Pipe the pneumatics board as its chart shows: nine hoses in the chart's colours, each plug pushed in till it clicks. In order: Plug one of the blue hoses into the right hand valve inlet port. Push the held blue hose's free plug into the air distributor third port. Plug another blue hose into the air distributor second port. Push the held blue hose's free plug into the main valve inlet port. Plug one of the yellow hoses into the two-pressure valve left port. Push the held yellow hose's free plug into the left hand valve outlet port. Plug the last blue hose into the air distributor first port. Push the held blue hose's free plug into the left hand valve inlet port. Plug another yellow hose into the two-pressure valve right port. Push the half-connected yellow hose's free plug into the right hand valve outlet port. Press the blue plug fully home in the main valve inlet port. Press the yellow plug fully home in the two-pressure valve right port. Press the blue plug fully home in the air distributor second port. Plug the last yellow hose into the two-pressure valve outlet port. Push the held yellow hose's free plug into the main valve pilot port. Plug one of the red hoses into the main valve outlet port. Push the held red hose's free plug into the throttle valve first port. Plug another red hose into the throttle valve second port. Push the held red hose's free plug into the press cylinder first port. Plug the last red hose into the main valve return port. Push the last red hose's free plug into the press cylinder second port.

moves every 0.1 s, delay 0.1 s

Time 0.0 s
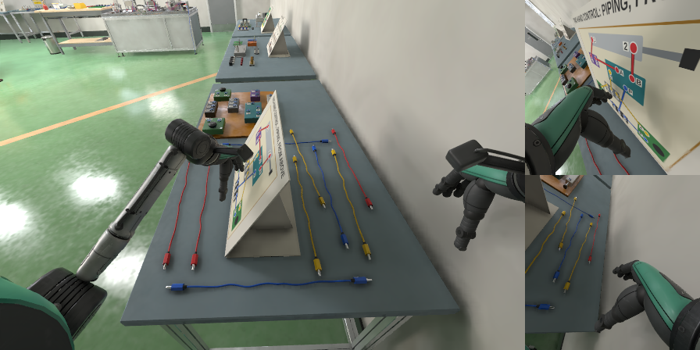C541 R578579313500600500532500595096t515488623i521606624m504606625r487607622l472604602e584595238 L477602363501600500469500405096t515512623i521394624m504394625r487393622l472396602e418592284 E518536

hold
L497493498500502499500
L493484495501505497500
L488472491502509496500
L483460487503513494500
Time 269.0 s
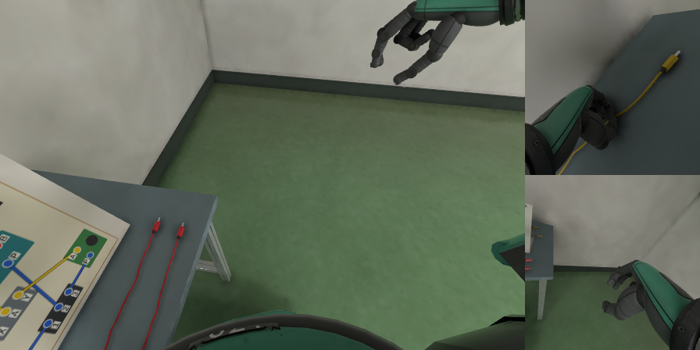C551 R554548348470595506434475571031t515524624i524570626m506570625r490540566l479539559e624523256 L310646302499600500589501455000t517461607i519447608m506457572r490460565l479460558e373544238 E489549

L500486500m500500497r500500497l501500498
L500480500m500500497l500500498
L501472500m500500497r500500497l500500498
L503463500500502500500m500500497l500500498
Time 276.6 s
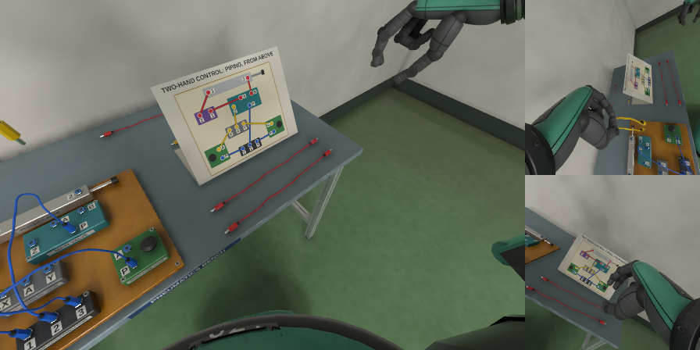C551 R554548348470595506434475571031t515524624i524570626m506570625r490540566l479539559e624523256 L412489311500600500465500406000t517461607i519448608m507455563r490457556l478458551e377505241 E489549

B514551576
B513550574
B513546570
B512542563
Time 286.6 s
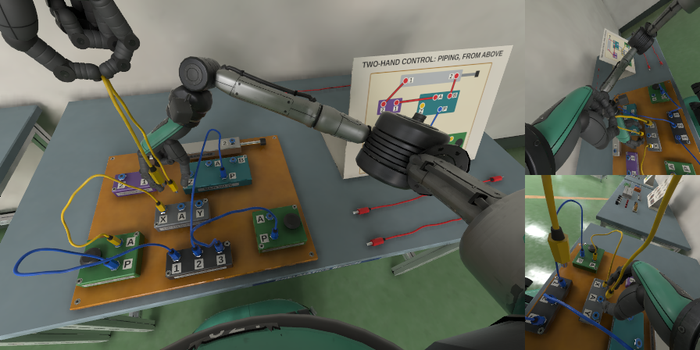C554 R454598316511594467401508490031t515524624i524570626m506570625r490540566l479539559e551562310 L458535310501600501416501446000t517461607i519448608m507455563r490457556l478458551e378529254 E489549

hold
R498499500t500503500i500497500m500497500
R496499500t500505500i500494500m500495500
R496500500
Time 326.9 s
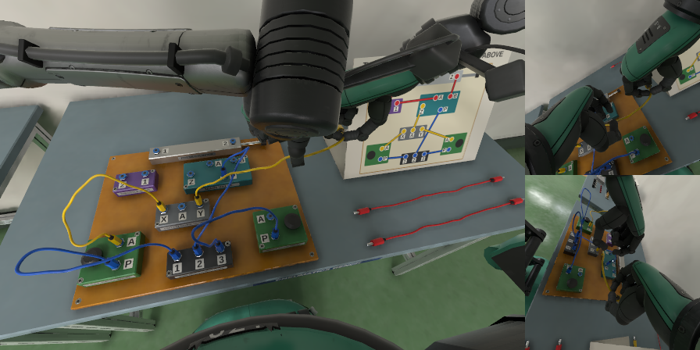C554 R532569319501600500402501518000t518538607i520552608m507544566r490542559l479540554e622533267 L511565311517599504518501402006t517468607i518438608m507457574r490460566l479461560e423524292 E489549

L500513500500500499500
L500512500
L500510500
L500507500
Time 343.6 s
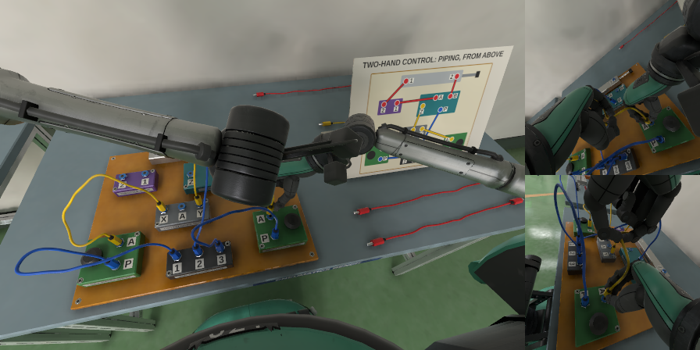C554 R506607308488594469407500537001t513539624i525559626m506550623r490541557l478541551e610559279 L495583307499600500523500403000t518461606i519449608m507455563r490457556l478458551e416523289 E489549

R501500499502500496500m499498499l500501500 L500504500
R501501499t506514495 L500506500
R500503499i497487495 L500508500
R499505499m500498498 L500509500
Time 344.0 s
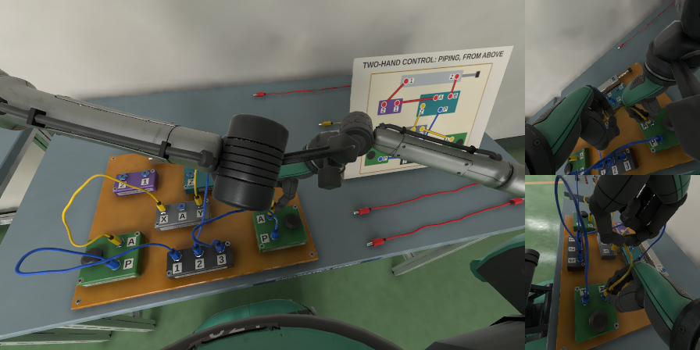C554 R506608308493596472407504537000t513539624i524559626m506550623r490543556l478542551e610559280 L495585307499600500523500403000t518461606i519449608m507455563r490457556l478458551e416524290 E489549

R500505500 L500508500
R500502500t506515495m500497499
Rt506516494i497486495
hold
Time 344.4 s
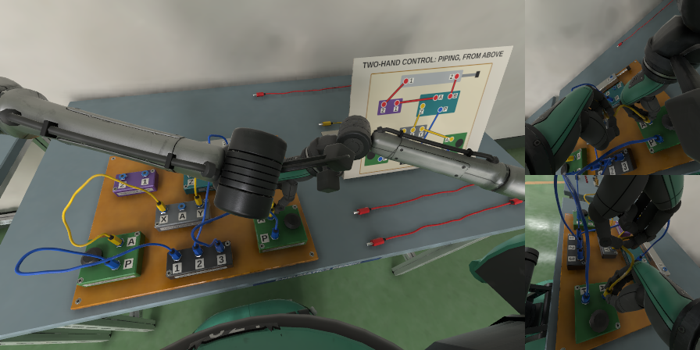C554 R506609308493596472407504537000t514539624i524559626m506549622r490543556l478542551e610560280 L495589307500600500523500403000t517461606i519449608m507455563r490457556l478458551e416525290 E489549

hold
R500503500
R500507500
R501510500
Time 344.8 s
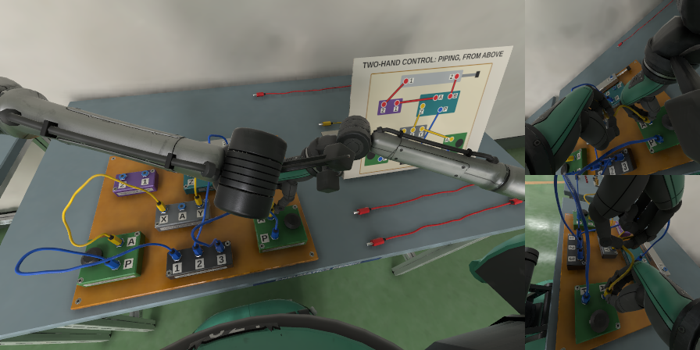C554 R506610308492596472407504537000t514539624i524559626m506549623r490543556l478542551e609560280 L495588307500600500523500403000t517461606i519449608m507455563r490457556l478458551e416525290 E489549

R501511500
R501512500
R501512500
Rt506515495i497485494m500498498
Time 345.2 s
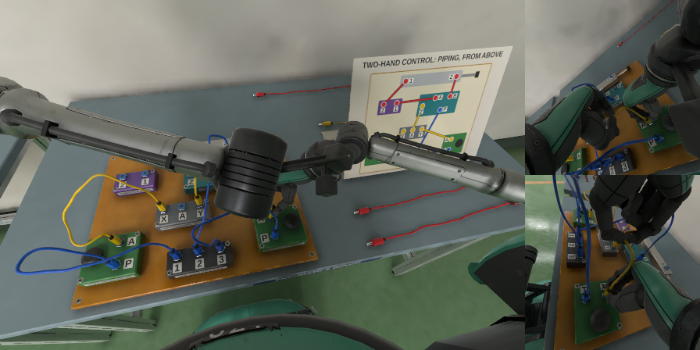C554 R506612308492596472407503537000t514540624i525559626m506549623r490543556l478542551e609561279 L495588308500600500523500403000t517461606i519449608m507455563r490457556l478458551e416526290 E489549

hold
hold
R500503499
R500499499
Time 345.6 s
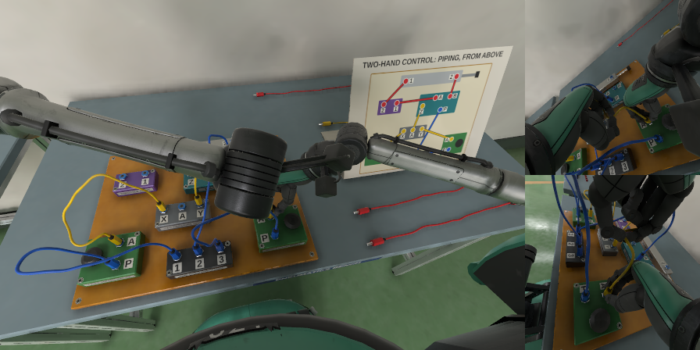C554 R506613309492596472407503537000t514539624i526558626m506549622r490543556l478542551e609561279 L495589307500600500523500403000t517461606i519449608m507455563r490457556l478458551e416526290 E489549

R500498499
R500497499
Rt507515494
hold
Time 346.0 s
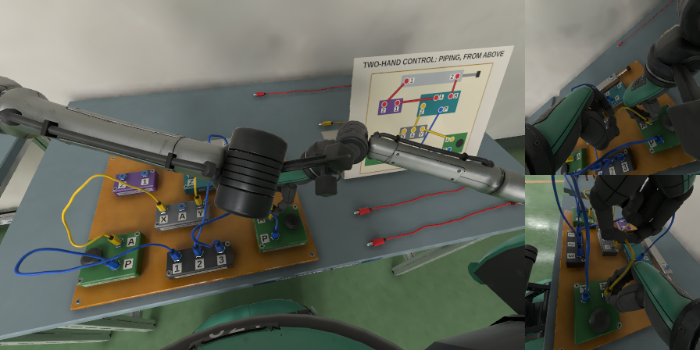C554 R506612308493596472407504537000t514539624i526559626m506549622r490543556l478542551e609561279 L495588307500600500523500403000t517461606i519449608m507455563r490457556l478458551e416525290 E489549

hold
R500499499t504508498i497492498m500499500 L500501500t501496498i501504497m500500501l500500501
R500500499t500500501i500499500m500500501 Lt500505501i499493500m500500502r500500503l501501503
Rt500499500i500501500m500501500 L500501499t499514500i497481500m499501509r500504506l501502507
Rt500499499i500501499m500502499 Lt499518501i497479500m499500508r500503508l500502505
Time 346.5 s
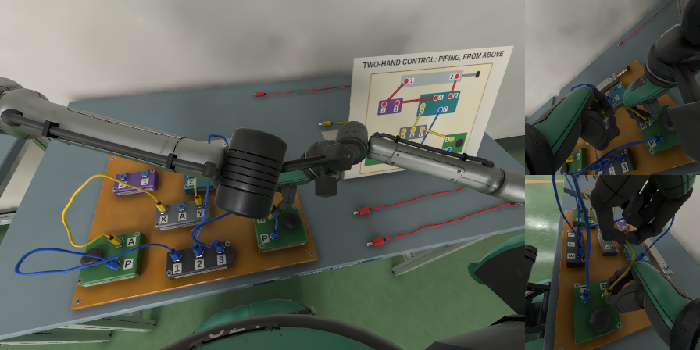C554 R506612308493596472407504537001t514538624i525559627m506549623r490543556l478542551e609561279 L495589308499600500523500403000t517462606i519447608m507455563r490457557l478459552e416526290 E489549

Rt501498499i500502499m500503499 Lt499515501i498483500l500501503
R500500500t501497500i500503500m500503500 Li499493500m500500505r500500504l500500502
Rt501491501i499507500m500511502r500498504l501498502 Lt500503500
Rt501488501i499509500m500515503r500499503l500499502
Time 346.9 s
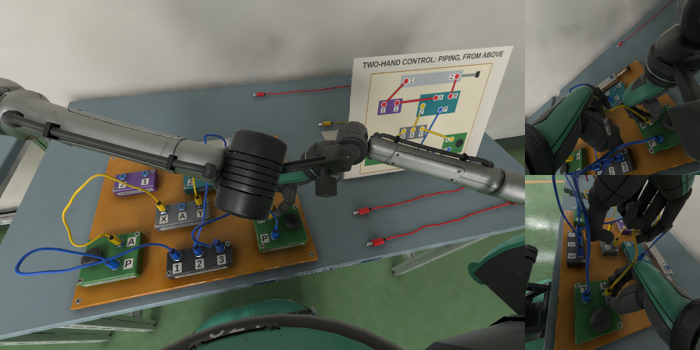C554 R506612308493596472407504537006t514536624i526562626m506552622r490543556l478542551e609561279 L495589307500600500523500403024t516480607i516426608m506455572r490460565l478461557e416526290 E489549

Rt501491500i499506499m500514502r500498507l500499504 Ll501500501
Ri499502499l500499503 Lm500501500
Rr500500504l501498504
R501498501r500500502l501498503 L500499500l500500501
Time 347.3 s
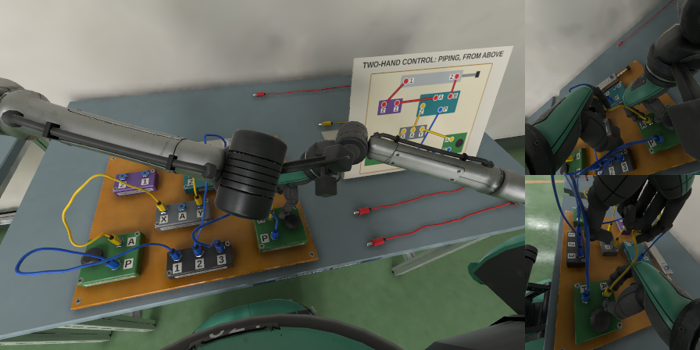C554 R506612308493596472407504537028t515525624i524569625m506567625r490541562l478541555e609561279 L495589307500600500523500403025t517481607i516426608m506456575r490460566l479461559e416526290 E489549

R502494503r500500502l501499503 L500497500
R506490507 L500494500
R516486512r500500502 L500491500m500499500
R528485516l500500501 L500488500
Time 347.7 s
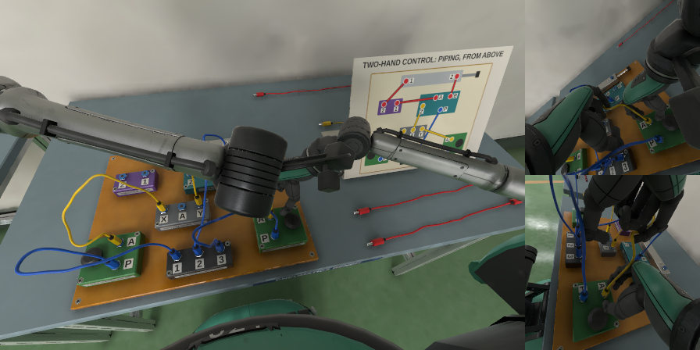C554 R507610310493596472407504537029t515525624i524569625m506568625r490541565l479539558e610560279 L495588308500600500523500403024t517481607i516426608m506457574r490460566l479461560e416525290 E489549

R537485519 L500485499
R541485519 L500483499
R541483518 L500481500e499488498
R535478514500500500500 L500479500
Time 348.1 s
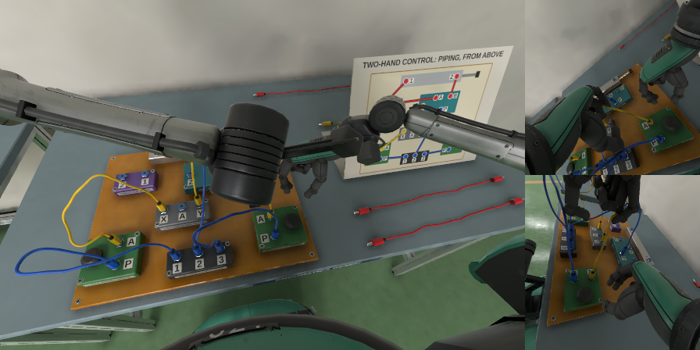C554 R522604318493596472407504537029t515525624i524569625m506568625r490541566l478539559e616550274 L495582307500600500523500403025t517481607i516426608m506456574r490460566l479461560e415523289 E489549

R524467507 L499477500i500501498
R515458501 L499476500
R510454497 L499481499
R507456496 L500485500
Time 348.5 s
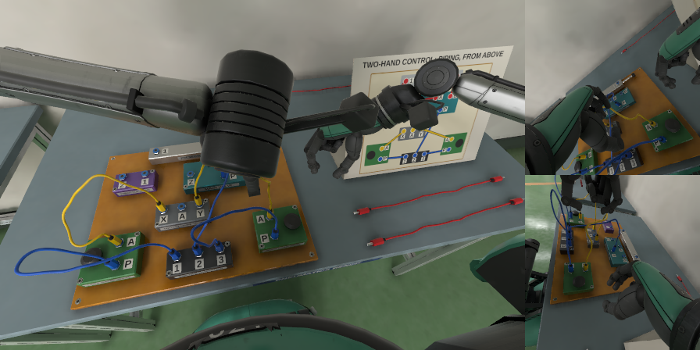C554 R534590321493596472407504537029t515525624i524569625m506568625r490541566l478539559e621540269 L495573307500600500523500403024t517481607i516426607m506456574r490460566l479461560e415518288 E489549

R505466497 L501490500
R504478499 L501494500
R502490500
hold
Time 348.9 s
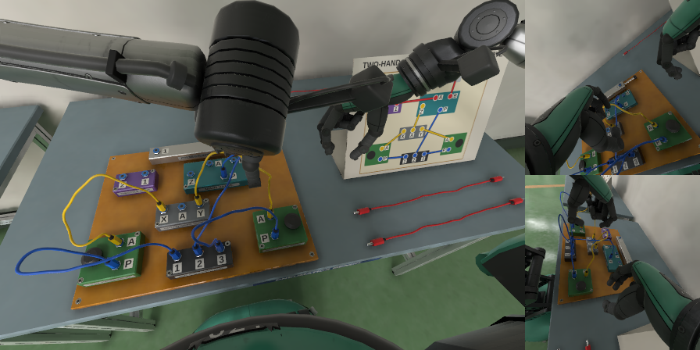C554 R537575320493596472407504537029t515525624i524569625m506568625r490541566l478539559e622534267 L495568307499600500523500403024t517481607i516426607m506456574r490460566l479461560e415516288 E489549

hold
R494497506500498501500t500499500i500501500m500502500 L492496506501501499500
R487494513500496501500 L482491512501503499500
R478492522501494500500e479530536 L472486519502505499500
